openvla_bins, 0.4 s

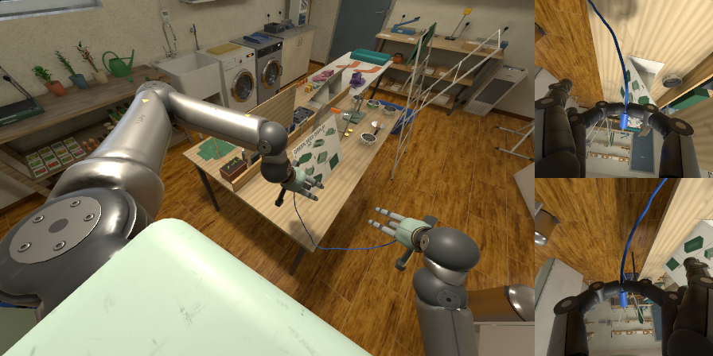R 418 162 547, 35 13 93, -81 -44 37, 1, tips 0 -13 129, 23 87 140, 0 6 132, -23 88 141. L 114 19 651, 40 19 90, -80 -40 44, 0, tips 0 12 129, 23 -78 145, 0 -6 131, -23 -78 145. Base. Camera 837, 0 -63 -78

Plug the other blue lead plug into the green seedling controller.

130 129 128 128 128 128 0 128 128 128 128 128 128 128 128 128 128 128 128 130 128 128 128 128 128 1 128 128 128 128 128 128 128 128 128 128 128 128 127 135 127
